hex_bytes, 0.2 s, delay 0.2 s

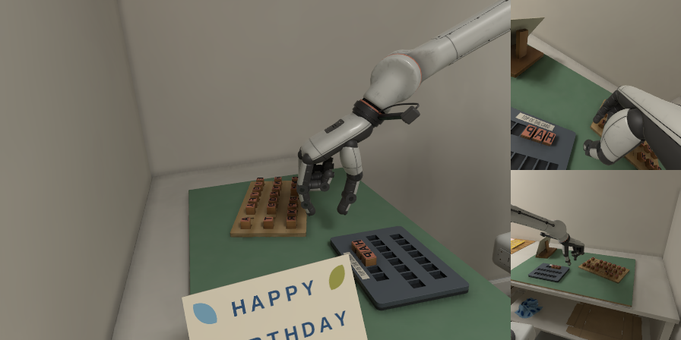R 118 343 698, -5 100 -2, -100 -5 0, 25, tips 21 34 177, 21 99 178, 9 62 104, -14 57 93, -30 56 84. Base. Camera 431, -3 34 94, 100 9 0

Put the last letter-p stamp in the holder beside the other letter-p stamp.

6448ED82D8177EF8A0D0A800800800800800800800800800800800800800800800800800800
